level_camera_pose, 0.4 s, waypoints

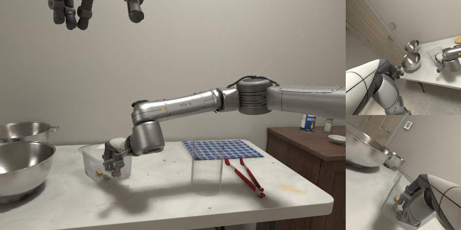R -193 356 728, -26 93 27, -64 -38 67, 12, tips 16 32 134, 25 61 136, 6 58 136, -11 59 132. L -91 -55 336, 0 100 0, 83 0 -56, 104, tips 9 10 133, 25 -112 135, 6 -113 135, -11 -113 131. Camera 414, 1 22 97, 100 -3 0
R452589432474593527436462567012t500500500i500500500m500500500r500500500 L477486334500600500583500444104t500500500i500500500m500500500r500500500

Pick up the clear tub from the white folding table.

R452589432474593527436462567002t501506499i500494499m500495499r500497500
